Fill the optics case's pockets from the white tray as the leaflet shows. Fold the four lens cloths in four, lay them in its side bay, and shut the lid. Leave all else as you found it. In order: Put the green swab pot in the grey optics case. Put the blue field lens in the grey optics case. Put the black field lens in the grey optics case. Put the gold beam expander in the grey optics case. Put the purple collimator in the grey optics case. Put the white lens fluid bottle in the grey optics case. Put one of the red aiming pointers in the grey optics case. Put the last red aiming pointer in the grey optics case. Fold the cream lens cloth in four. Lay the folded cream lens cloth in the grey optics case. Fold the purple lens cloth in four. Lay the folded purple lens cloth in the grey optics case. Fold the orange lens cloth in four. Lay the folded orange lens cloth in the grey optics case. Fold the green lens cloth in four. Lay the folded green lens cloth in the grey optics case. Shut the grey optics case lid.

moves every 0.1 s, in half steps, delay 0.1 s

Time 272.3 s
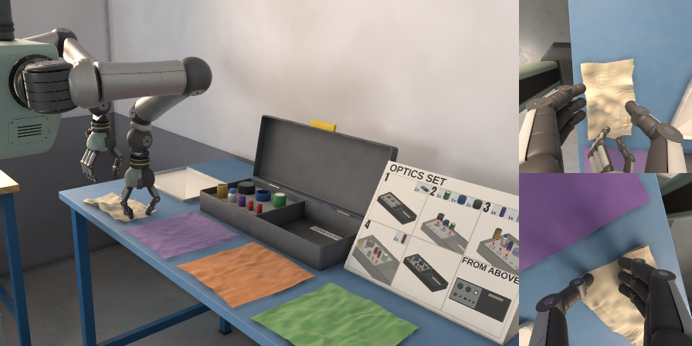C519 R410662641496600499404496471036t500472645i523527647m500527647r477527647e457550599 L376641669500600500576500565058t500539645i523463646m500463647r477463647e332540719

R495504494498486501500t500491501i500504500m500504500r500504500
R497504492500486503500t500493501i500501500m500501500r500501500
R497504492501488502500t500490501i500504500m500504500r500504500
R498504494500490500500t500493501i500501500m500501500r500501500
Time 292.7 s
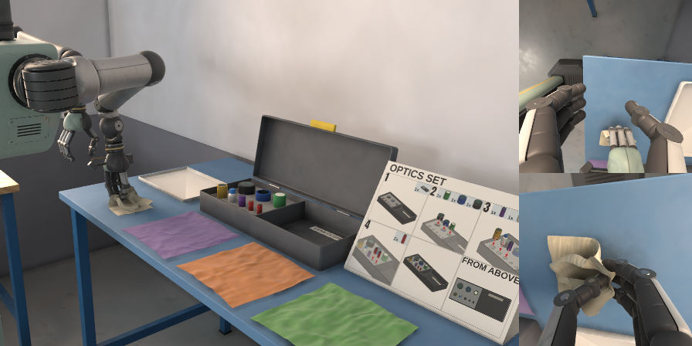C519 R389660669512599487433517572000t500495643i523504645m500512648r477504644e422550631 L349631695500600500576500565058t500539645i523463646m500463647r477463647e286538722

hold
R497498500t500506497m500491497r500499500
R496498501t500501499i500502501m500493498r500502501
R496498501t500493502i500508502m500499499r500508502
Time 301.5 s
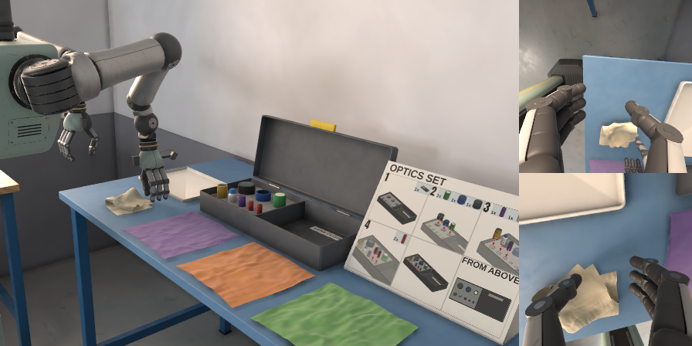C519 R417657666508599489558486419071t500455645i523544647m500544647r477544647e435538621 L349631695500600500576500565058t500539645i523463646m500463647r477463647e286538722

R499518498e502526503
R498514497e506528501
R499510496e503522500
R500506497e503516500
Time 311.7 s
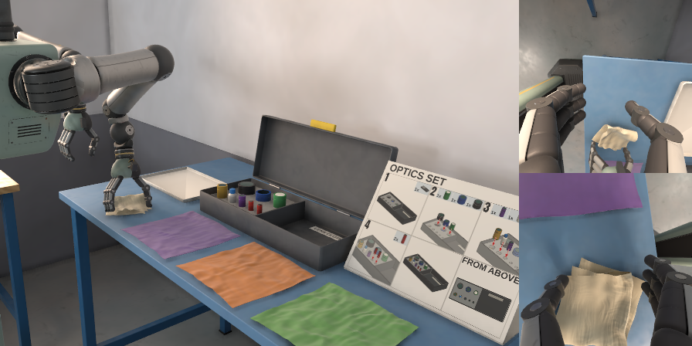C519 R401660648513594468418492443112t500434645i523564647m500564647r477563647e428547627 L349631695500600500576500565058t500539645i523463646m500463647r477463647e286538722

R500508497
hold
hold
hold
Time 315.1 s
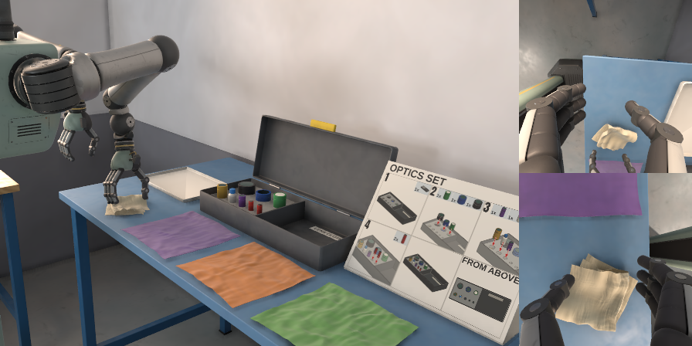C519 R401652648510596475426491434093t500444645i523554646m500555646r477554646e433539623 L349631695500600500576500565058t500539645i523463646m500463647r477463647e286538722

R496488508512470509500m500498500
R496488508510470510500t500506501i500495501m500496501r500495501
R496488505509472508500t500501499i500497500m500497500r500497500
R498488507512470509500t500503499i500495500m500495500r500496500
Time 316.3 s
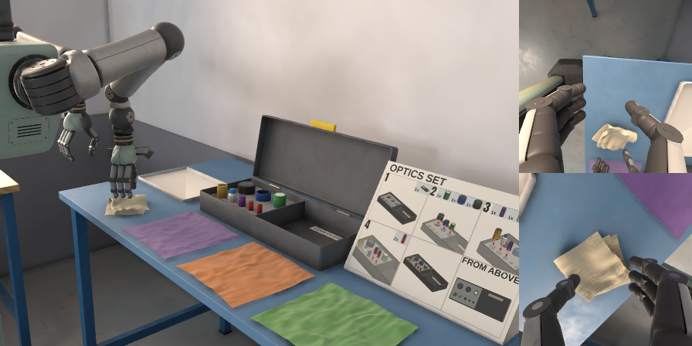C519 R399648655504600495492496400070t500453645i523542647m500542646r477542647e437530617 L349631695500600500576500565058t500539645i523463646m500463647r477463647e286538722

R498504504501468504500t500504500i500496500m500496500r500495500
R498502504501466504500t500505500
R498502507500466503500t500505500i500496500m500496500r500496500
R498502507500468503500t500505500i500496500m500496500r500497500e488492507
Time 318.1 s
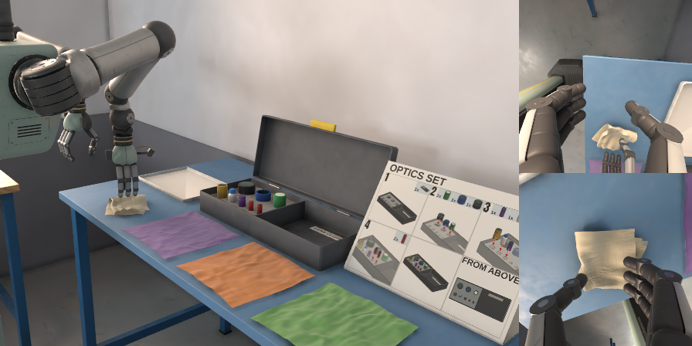C519 R395651664502600495538495408053t500464645i523535647m500535647r477535647e429531623 L349631695500600500576500565058t500539645i523463646m500463647r477463647e286538722

R489514516e494540515
R493518511e494534512
R495520506502500499500e499534508
R497522502e498532507
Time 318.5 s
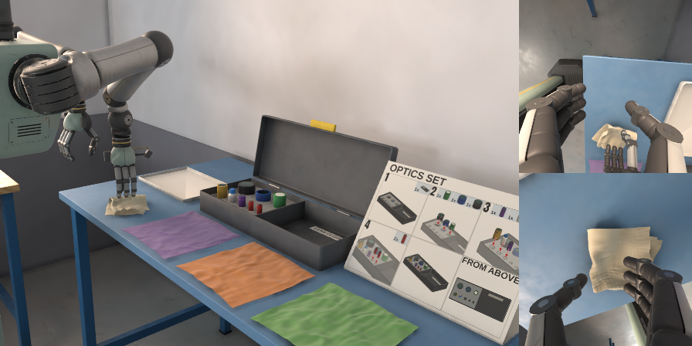C519 R393655667502600494539493408053t500463645i523535647m500535647r477535647e428539626 L349631695500600500576500565058t500539645i523463646m500463647r477463647e286538722

R499522498e495524506
R500522497e496522505
R500520497
R500518497
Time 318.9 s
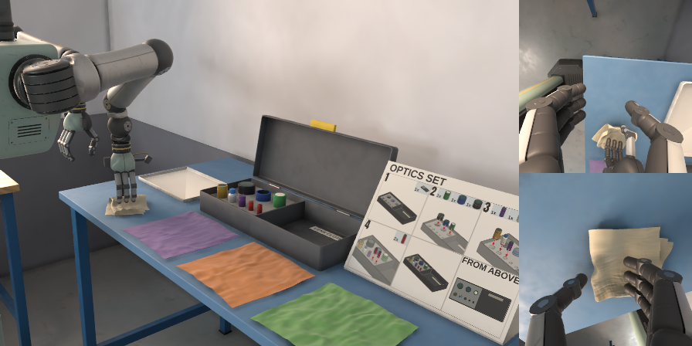C519 R392660668503600494538493408053t500463645i523535647m500535647r477535647e428543627 L349631695500600500576500565058t500539645i523463646m500463647r477463647e286538722

R499512498
R499506498
R499504496
hold
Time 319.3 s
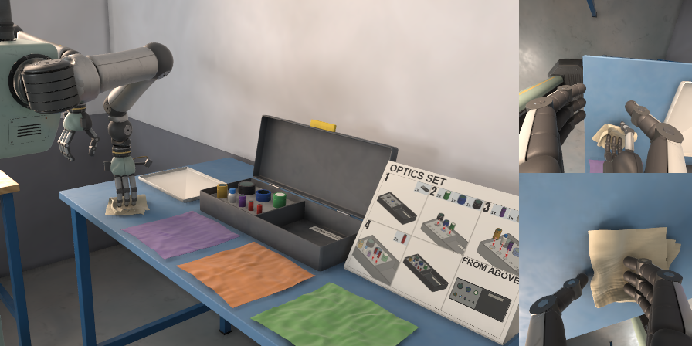C519 R392662668503600495538494408052t500465644i523535647m500535647r477535647e428544627 L349631694500600500576500565058t500539645i523463646m500463647r477463647e286538722

Rt500498501
hold
Rt500501501i500498500m500498500r500498500
Rt500502500m500499500
Rt500506499i500496499m500497499r500497499
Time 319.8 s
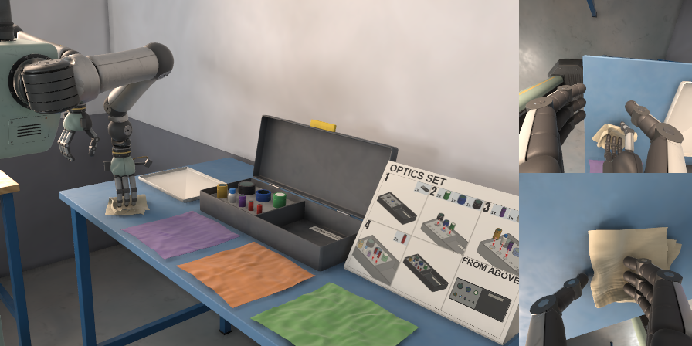C519 R392662668502600495538494408052t500465645i523534647m500534647r477534647e428544627 L349631695500600500576500565058t500539645i523463646m500463647r477463647e286538722

Rt500510498i500495499m500495499r500495499
Rt500512498i500494499m500494499r500494499
Rt500511498i500494499m500494499r500494499
Rt500506500i500496500m500496500r500496500
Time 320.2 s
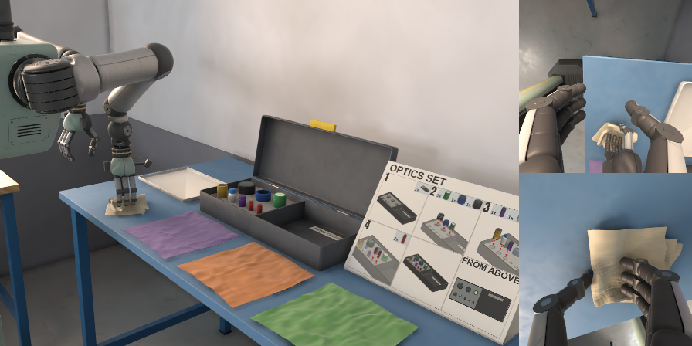C519 R392662668502600495538494408036t500475643i523528646m500528645r477528646e428545627 L349631695500600500576500565058t500539645i523463646m500463647r477463647e286538722

Rt500502500
Rt500499502m500498501r500498501
Rt500499501
Rt500498501m500500501r500499500
Rt500497501
Rt500496501
Rt500498502i500500501m500499500r500499501
Ri500501501r500500501
Rt500503500i500498500m500497499r500498500
Rt500508498i500494499m500494499r500494499
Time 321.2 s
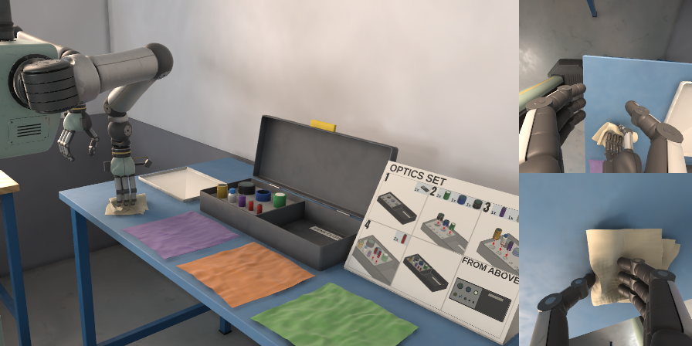C519 R392662668503600494538494408031t500476644i523526647m500526647r477525647e428545627 L349631695500600500576500565058t500539645i523463646m500463647r477463647e286538722

Rt500509498m500493499
Rt500509498i500494499r500494499
Ri500495499m500495499r500495499
Rt500505499i500495499m500496499r500495499
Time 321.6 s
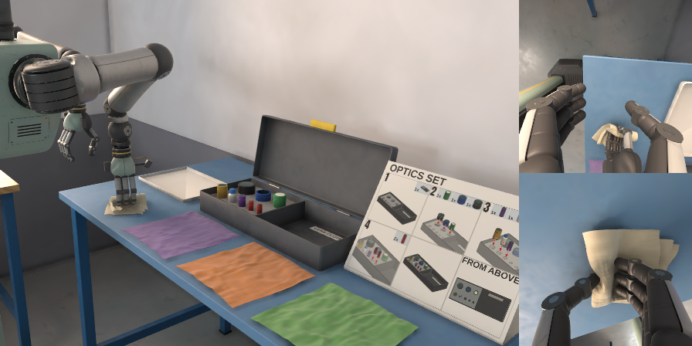C519 R392662668503600494538493408017t500484642i523520646m500519645r477520646e428545627 L349631695500600500576500565058t500539645i523463646m500463647r477463647e286538722

Rt500505499m500496499
Ri500497500m500496500r500497500
Rt500504499i500497500m500496500r500497500
Rt500504499i500497500m500496500r500496500
Rt500504499i500497500m500496499
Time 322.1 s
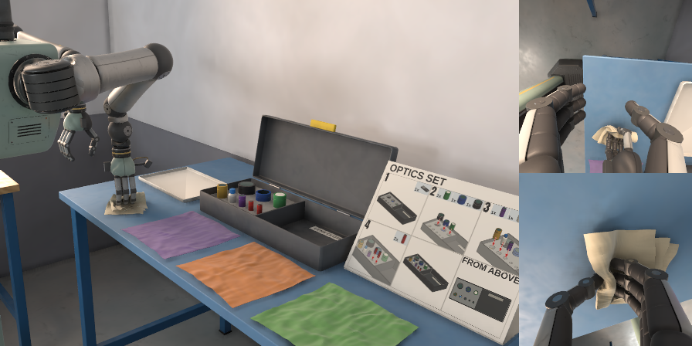C519 R392662668503600494538493408009t500488642i523516645m500516645r477516645e428545627 L349631695500600500576500565058t500539645i523463646m500463647r477463647e286538722

Rt500504499i500497500m500496499r500497499
Rt500504499r500497499
R500498497i500498500m500496500
Ri500498500r500497500
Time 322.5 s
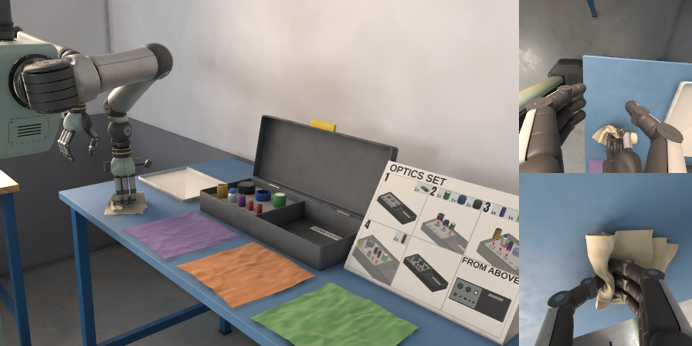C519 R392662668503600494538493408003t500492641i523512645m500513645r477512645e428545627 L349631695500600500576500565058t500539645i523463646m500463647r477463647e286538722

R500498497t500503500
Ri500498500m500496499r500497500
R499498498t500504499i500498499
R499498498t500504499i500497500m500495499
Ri500497499r500497499
Rt500504499
Rm500494498r500497499
Rt500505498
Rr500497499
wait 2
R501492494
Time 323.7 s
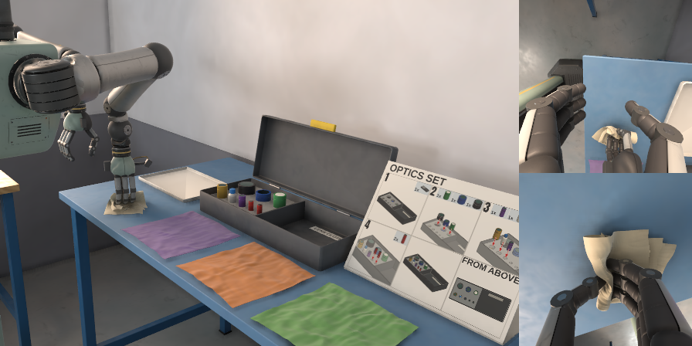C519 R392662668503600494538493408001t500493642i523510645m500512646r477510645e428544627 L349631695500600500576500565058t500539645i523463646m500463647r477463647e286538722

R502484493
R504478492
R506472488
R505468486
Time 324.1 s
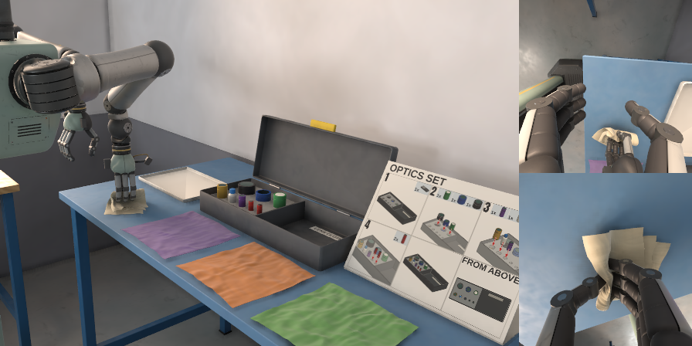C519 R393659667503600494539493408001t500493642i523510645m500512646r477509645e429542626 L349631695500600500576500565058t500539645i523463646m500463647r477463647e286538722

R505468486
R506468488
R509466488
R512464486501498502500
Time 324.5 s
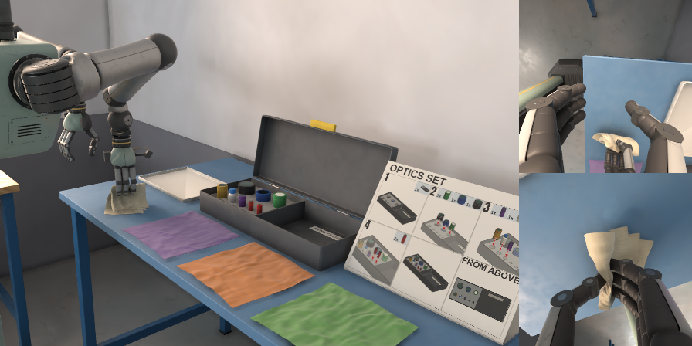C519 R394651665503600494538494408001t500493642i523510645m500512646r477509645e432536623 L349631695500600500576500565058t500539645i523463646m500463647r477463647e286538722

R515460486501494502500
R520458487504492502500
R521456488504494502500
R520456487504494502500
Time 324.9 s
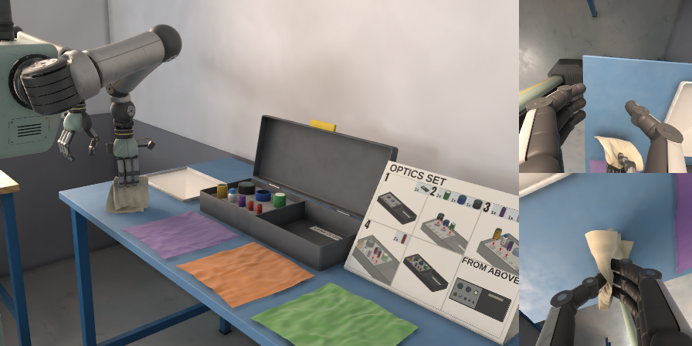C519 R397644663502600496542496409001t500493642i523510645m500512646r477509645e436531618 L349631695500600500576500565058t500539645i523463646m500463647r477463647e286538722

R522456486504492502500
R526456485504492502500
R529456485504494502500
R538456483501492502500
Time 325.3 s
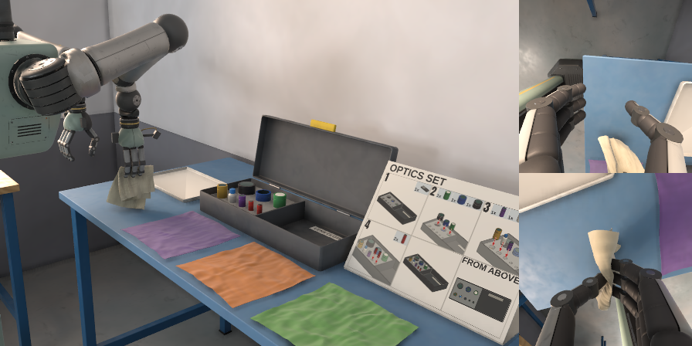C519 R403633660500600500547500412001t500493642i523510645m500512646r477509645e443522608 L349631695500600500576500565058t500539645i523463646m500463647r477463647e286538722

R545456480500490500500e517466459
R551456478500492500500e517464454
R551458478500492500500
R554456478500490500500
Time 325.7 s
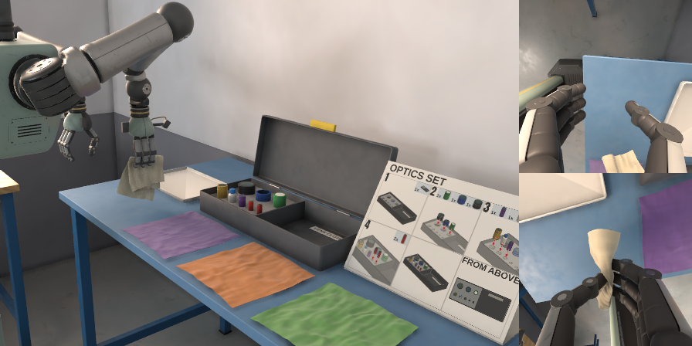C519 R411625657500600500552500415001t500493642i523510645m500512646r477509645e446516601 L349631695500600500576500565058t500539645i523463646m500463647r477463647e286538722

R554458478500492500500
R542468483500494500500
R527478486
R512488493499498498500
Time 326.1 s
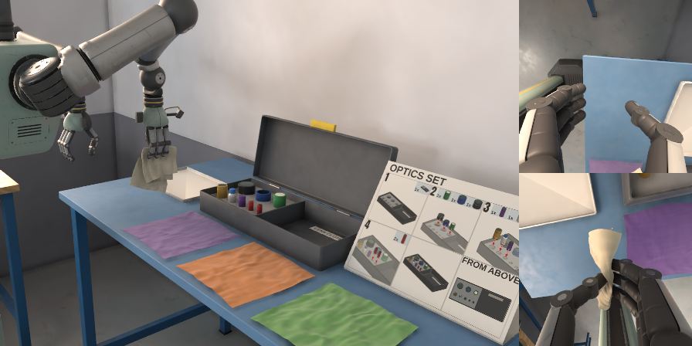C519 R422616652500600500557501418001t500493642i523510645m500512646r477509645e450511591 L349631694500600500576500565058t500539645i523463646m500463647r477463647e286538722

hold
hold
hold
hold
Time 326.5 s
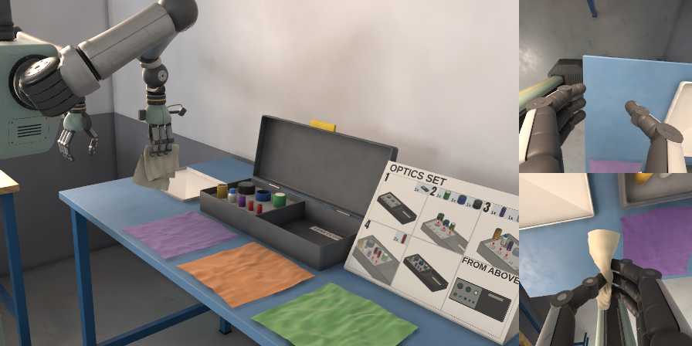C519 R424615652500600500558500419001t500493642i523510645m500512646r477509645e450510590 L349631695500600500576500565058t500539645i523463646m500463647r477463647e286538722

hold
hold
R500498497
hold
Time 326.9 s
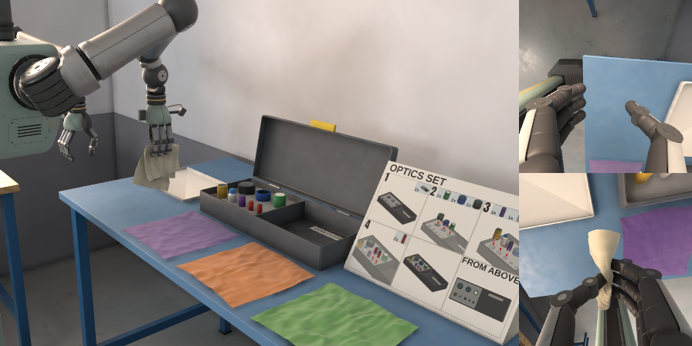C519 R424615652500600500558500419001t500493642i523510645m500512646r477509645e450510590 L349631695500600500576500565058t500539645i523463646m500463647r477463647e286538722

hold
hold
hold
B500498500
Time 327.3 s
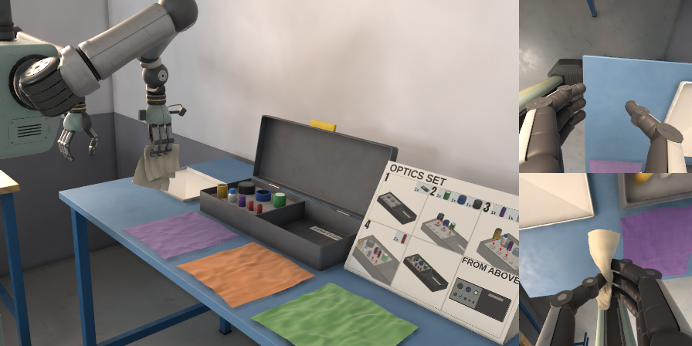C519 R424615652500600500558500419001t500493642i523510645m500512646r477509645e450510590 L349631695500600500576500565058t500539645i523463646m500463647r477463647e286538722

B500491500
B500479500
B500465501
B500453501
